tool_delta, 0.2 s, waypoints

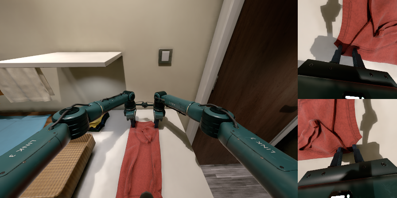R 46 492 484, -10 99 -5, -3 5 100, 32. L -102 492 488, 8 100 -6, 2 -6 -100, 32. Base. Head -1 31. Camera 507, 0 52 85, 100 0 0

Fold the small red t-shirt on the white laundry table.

R499501506500500500499 L499500506499500500500 B500500500
